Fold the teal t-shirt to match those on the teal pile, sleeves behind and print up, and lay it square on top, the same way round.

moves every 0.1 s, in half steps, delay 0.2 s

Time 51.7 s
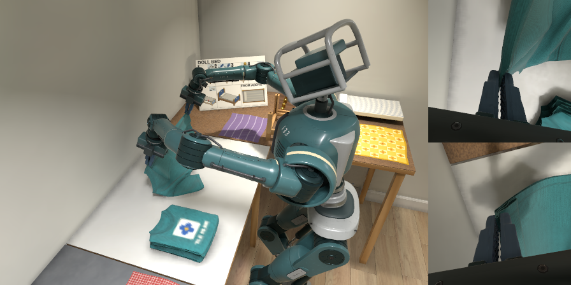C537 R458699584467594510590534472005e550650588 L428700489467594510590535473005e484631420

R483500506501500504500 L484500504501500504500
R487500504501500504500 L486498503
R493500504
hold
R500498500
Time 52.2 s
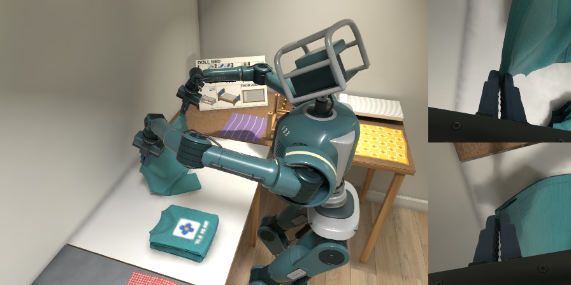C537 R453699586464593511588538473005e548650587 L424699490464593511589537473005e483632422

hold
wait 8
R507500499 L507500499
R516500496 L516502496
R521500493 L521502493
R523502491e520492511 L523502491
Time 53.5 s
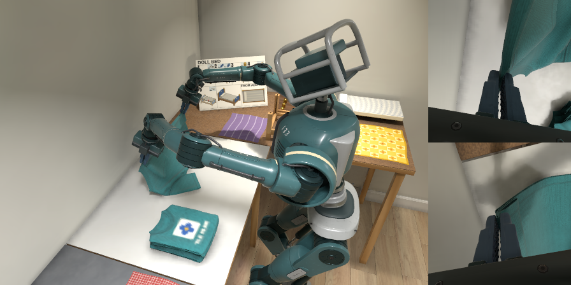C537 R455699585464593511588538473005e550650588 L425700490464593511589537473005e484632421

R523504491 L524502493
R525504491 L525504491501500501500
R527506493 L525506491
R528508491 L528510491
R528514491 L528514491499500501500
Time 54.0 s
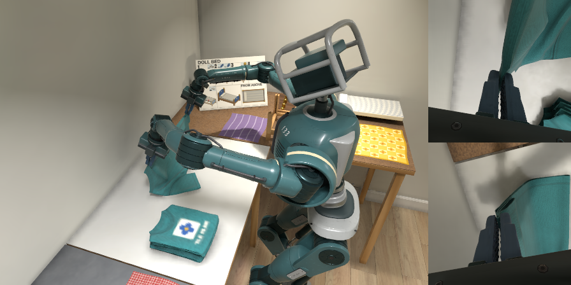C537 R462700583464592511588538473005e556649591 L432701487464592512588538473005e484629416

R528518491500502500500 L528518491
R528520491501502501500 L528520491501500501500
R530522490501500501500 L530522490501500501500
R528522491 L528522491
R528522491500500503500 L528522491499500501500e503492497
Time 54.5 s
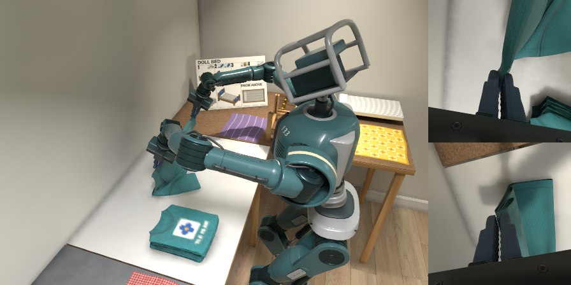C537 R469705581463592512588539472005e562651594 L440705485462592512588540473005e485627412

R528524491 L528524491500500503500
R528524491 L528522491
R528524491501500501500 L527524490
R528524491 L525526491501500501500
R525524491 L527526493e496512493
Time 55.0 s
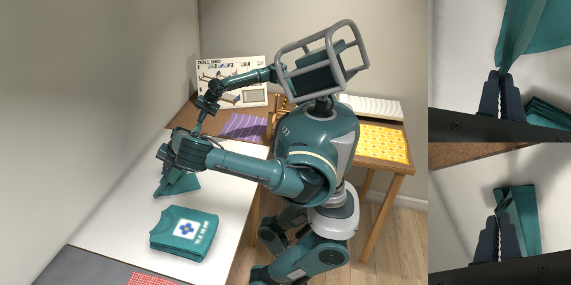C537 R476710579462592512587540472005e569653596 L447711483461591512587541473005e485627411

R524524493500500503500 L525524491500500503500e493522487
R524524493 L523522491e493522490
R523522494 L521522493
R521522493 L520522494
R520522494501500501500 L518524493500500503500
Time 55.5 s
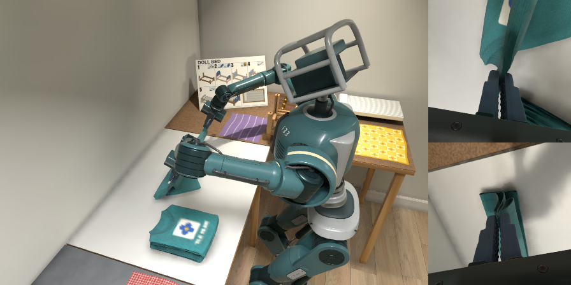C537 R483717576460591512586542473005e574655598 L454717481459590513586543473005e484630409

R517520494 L518522493
R516518496 L517518494
R514516497 L514516497
R511514497501500501500 L511514497
R506508497 L507508499501500501500
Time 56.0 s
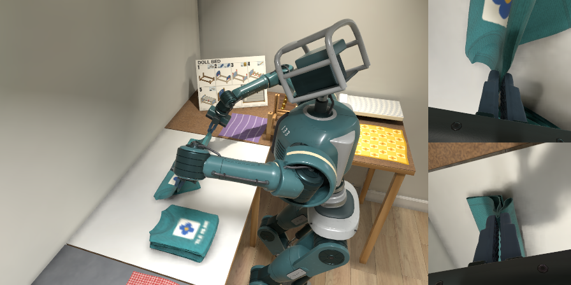C537 R488722575459590513586543473005e578657598 L459723479458590513586544473005e483633409

hold
hold
hold
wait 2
R506504500499500501500 L506504497
R511510497500500503500 L511508494499500501500e497514494
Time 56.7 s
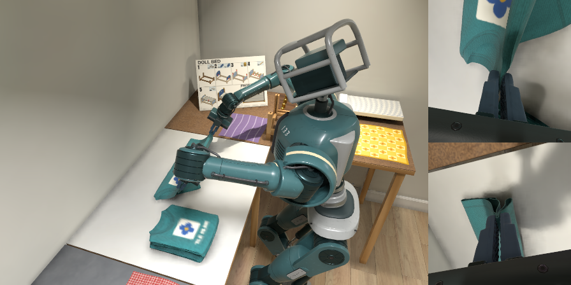C537 R489723574458590513586544473005e578657599 L460724479458590514586544474005e483633409

R516512496 L515512493500500503500e496522490
R516514496500500503500 L517514494e496522490
R518516496501498504500 L520516494500500503500
R518518496 L521516493499498504500
R520518494501500504500 L523518491501498504500
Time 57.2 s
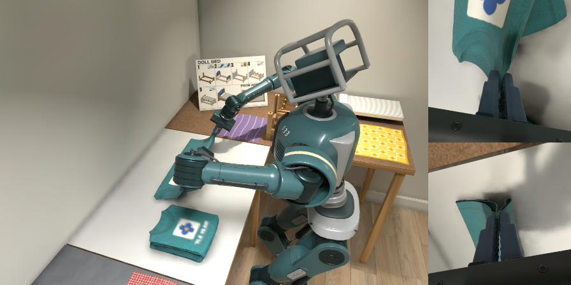C537 R493727573456589513585546474005e582658599 L464728478456589513585546474005e482638407

R520518494 L523520491501500504500
R521520493501500504500 L523520491
R521522496501500504500 L524522493500500503500
R520522494501500504500 L521520493501500504500
R517520494501500504500 L520520494501500504500
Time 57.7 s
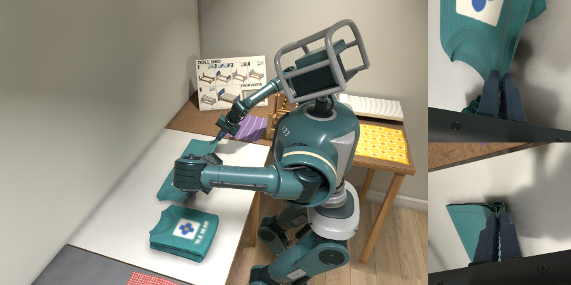C537 R499733572452587514583550474005e586660599 L471733476453587514583549475005e481642408

R516518496501500504500 L518520493501500504500
R516516496 L517518494
R513514496501500501500 L514514494500500503500
R511514497501500501500 L511512497500500503500
L507508499500500503500
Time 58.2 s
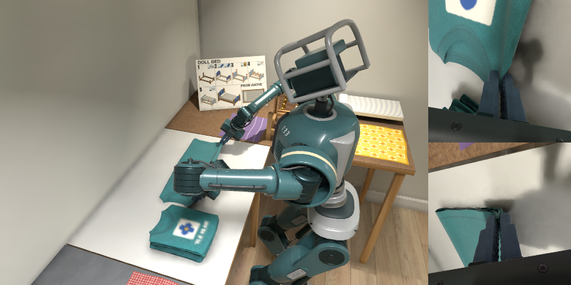C537 R502737570450585515582552475005e589661599 L475737474450585515582552475005e480646408

hold
hold
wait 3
R500500500499500501509 L499498499500500500509
hold
L500500500
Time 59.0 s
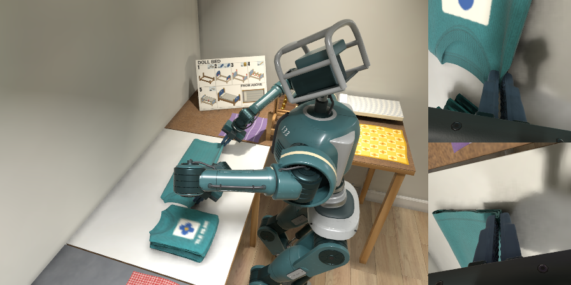C537 R503738570450585515581553475009e589662599 L476738474449585515581553475006e480647409

hold
R501498499501500499516 L503500500500500500516
R504496499 L504496499
R507492499 L508492497
R510490498 L510490496
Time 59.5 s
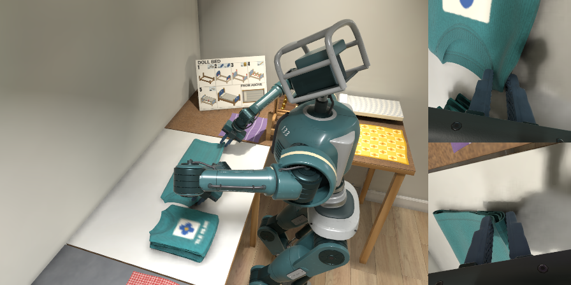C537 R504737570450585515581552475027e590662599 L476738474449585515581553475027e480647409

R513486496501500501520 L513486496500500500520
R517482494 L516482496
R520476494 L520476494
R521472493 L523470494e503476500
R518466493497502497500 L520466494500498497500
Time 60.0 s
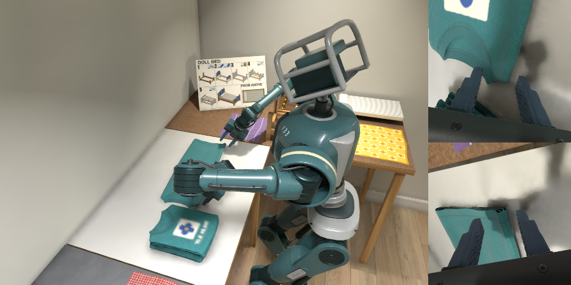C537 R507734569449585516581553475050e594660599 L479734473449585515581553475050e481645408

R513462496493504493500 L514464497500496492500
R507458493491508489500 L510458501500494486500
R504452490493508487500 L509450506500492483500
R503446486491508486500 L510444510498492482500
R501440484490510485500 L510440513498492482500
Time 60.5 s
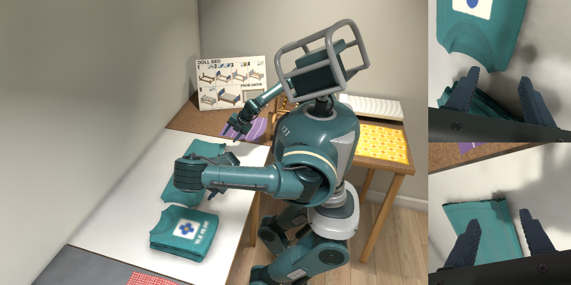C537 R511724567455588514583547470050e597657600 L483724472455588514585547478050e482637404

R500452489491508489500 L507452510500494486500e511466494
R497474494 L503476506501496493500
R499494499
hold
L499500499
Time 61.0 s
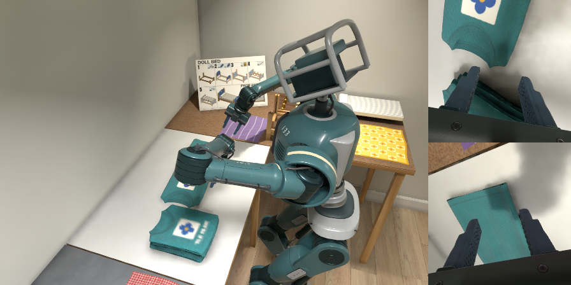C537 R511713565464593511585538463050e594655600 L485713474465593511591537483050e484630403

R493502501500504500506e487494502 L500500503500496500506
R479500502499508499500e470490502 L504502513501492499500
R466500500497514497500e456496499 L506502520503486497500
R459500499496516496500 L507504524504482496500
R456502496496518496500 L509504525506482497500
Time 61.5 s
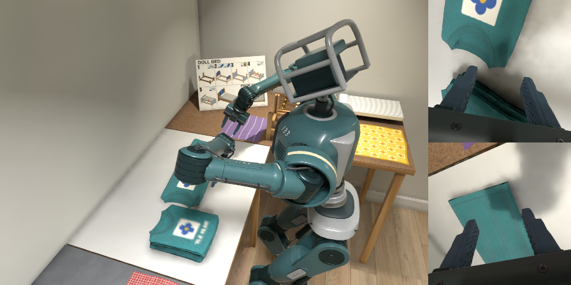C537 R508713565465593512583537459056e588654600 L485713476465593510592536487056e484630406

R452500498496520496500 L510504527506480497500
R450502496494522494500 L510504527504478496500
R449502495494522494500 L512506531506478494500
R446502492496524496500 L512506531507476496500
R445504491494526494500 L510506532507474496500
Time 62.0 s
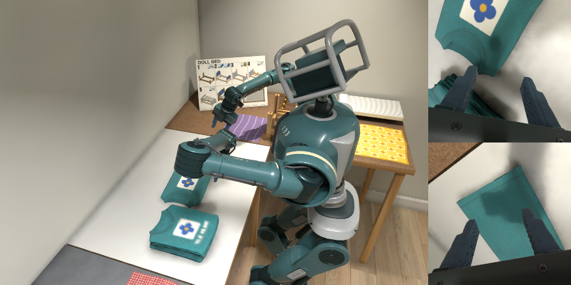C537 R495713564472595513576531443056e572654597 L488714483466594508594533506056e483633414

R446506489494526494500 L510508532507474496500
R446506486494528494500 L512508534507472496500
R448504485494528494500 L512508534507472496500
R450506482493528496500 L512510534508470494500
R453508479493528496500 L510510532508470494500
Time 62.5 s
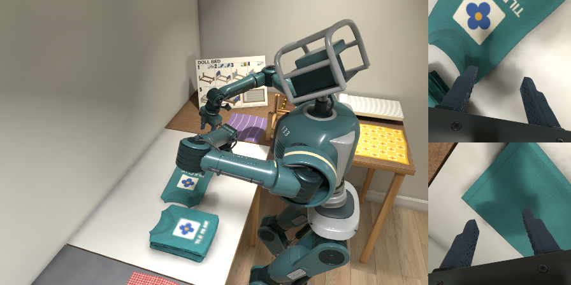C537 R481714561481597515561523424056e554655590 L491716492468595506591528532056e483637424

R456508476493530493500e447496465 L512512531507470493500
R460506475493530493500e447496462 L510512530508472494500
R463506475494528494500 L510512530508470494500
R469510472494528494500 L509512528507470496500
R474510469493528493500 L506512528507470496500
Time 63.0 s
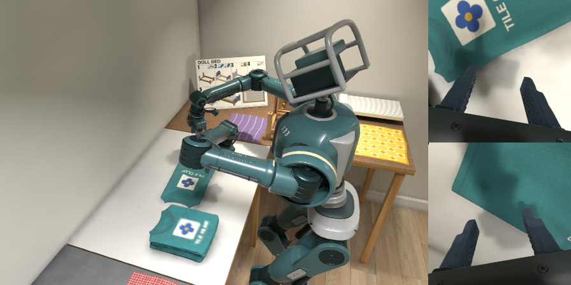C537 R468716554492599512537515408056e540656581 L494720501473596504578519560056e484642432

R477512466493528493500 L503514528508472494500
R480512466494528494500 L500514528508472494500e506512523
R483514463494528494500 L495514528508472494500
R484518465494528494500 L490514527507474496500
R485522463494526494500 L486516526506474494500
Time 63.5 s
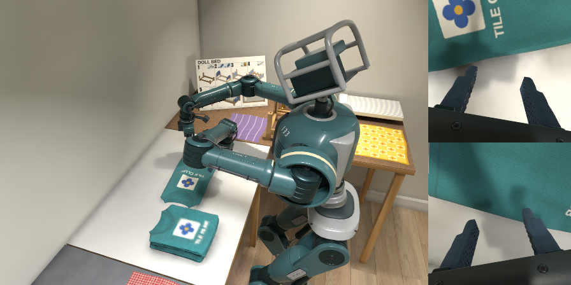C537 R463719546500600508515508401056e531658571 L494723508476597504562512578056e485646439

R485522463494524494500 L485516527506474494500
R485522463494524494500 L483516526507476496500
R486522466496522496500 L483514523507478496500
R487522468496520496500 L483514520506480497500
R488520469496518496500 L485514519506480497500
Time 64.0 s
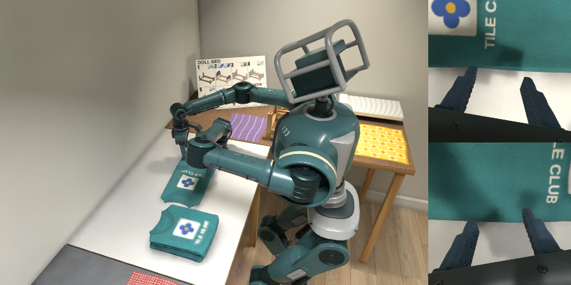C537 R459725537507600502491503400056e524662561 L490727515479598504542505591056e486651443

R491520472496516496500 L486514517506482497500
R493518473497516497500 L487510516503484497500
R494512480499512499500 L490508510501490499500
L496504504
hold
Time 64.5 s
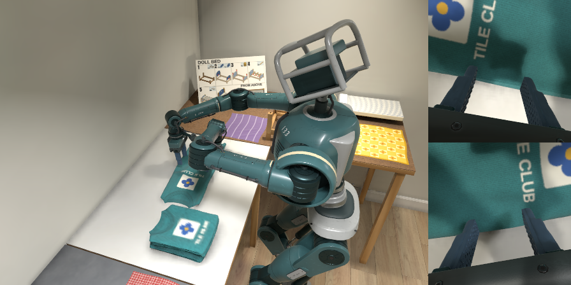C537 R456730529510599498475500403056e521665553 L487730520482598505526500597056e487655446

R500500500
hold
R499506501 L500504500
R499514501 L500512503
R497520503497500500500 L503520506501498499500
R496524504 L504522507
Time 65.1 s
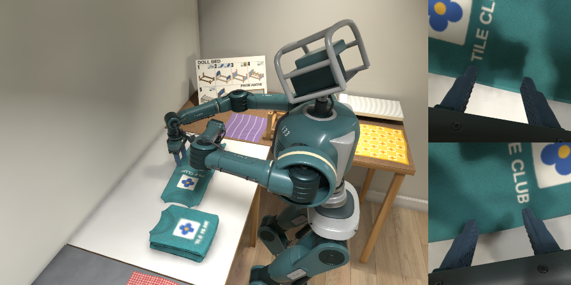C537 R456732528510599498475500403056e521666553 L486732520481598505526500597056e488656446

R497524503 L504522507503500500500
R499524501 L504522504
R499516501 L501516501
R499508501
L500502500
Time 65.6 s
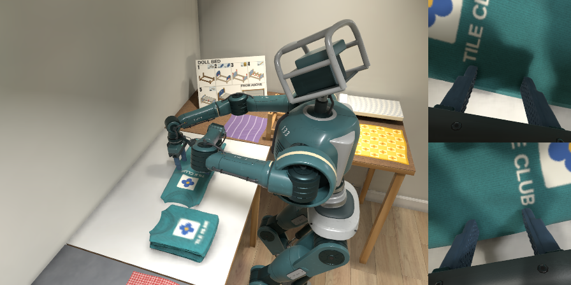C537 R455737529510599496475499403056e521669551 L487737522482598506525498597056e488659447

hold
hold
R500500500 L500502500
R500504500 L499504501
R500508500 L499506501
R500508500 L499506501
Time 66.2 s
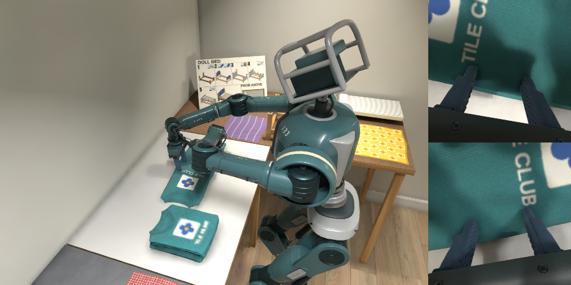C537 R455738529510599496475499403056e521669550 L487738522482598506525498597056e488660447

R500508500 L500506500
R503508500 L499506499
R503508500 L497506500
R500508500 L497506500
R500508500 L499506501
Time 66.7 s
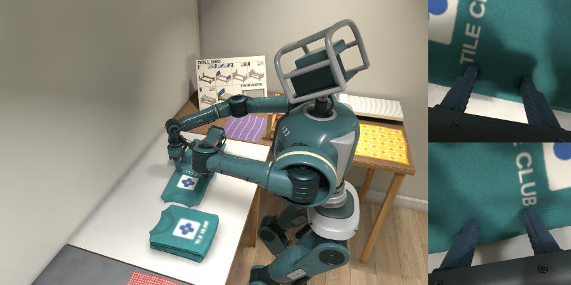C537 R455740529510599496475499403056e521670550 L487740522482598506525499597056e489661448

L499508501
R501510501
hold
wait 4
R500508500500500500495 L499506501500500500495
hold
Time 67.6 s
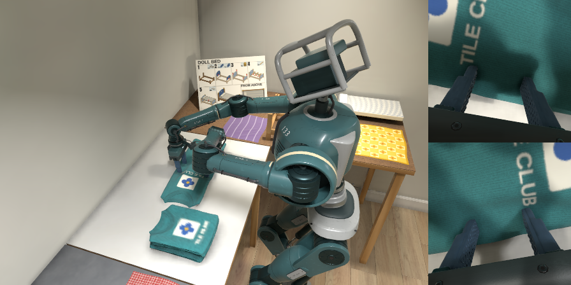C537 R455740529510599497475499403056e521670550 L487740522481598506525499597056e489661448

hold
R501508501499500499500 L500508500
R501510501499500499495 L500508500501500499495
L500506500
R501508499499500499497 L500506500500500500497
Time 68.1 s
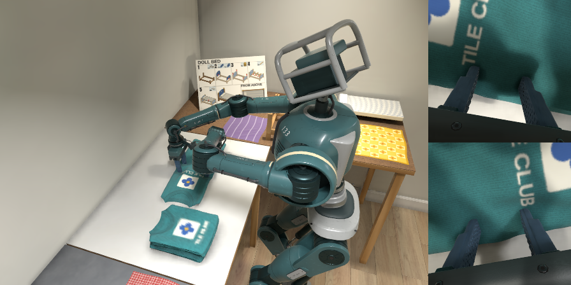C537 R455740529509600497475499403047e521670550 L487740522481598506525499597047e489661448

L499508501
R501510499500500500497 L499508501501500499497
L500506500501500499500
R500508500499500499497
L500508500500500500497
